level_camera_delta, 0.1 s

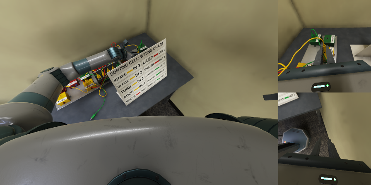R 571 371 145, -3 97 25, 99 0 14, 28. L -18 577 615, 54 56 63, 76 0 -65, 13. Base. Head -3 66. Camera 1469, 0 91 41, 100 0 0

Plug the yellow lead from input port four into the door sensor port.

R500500500 L497512501500500500487 B500500500
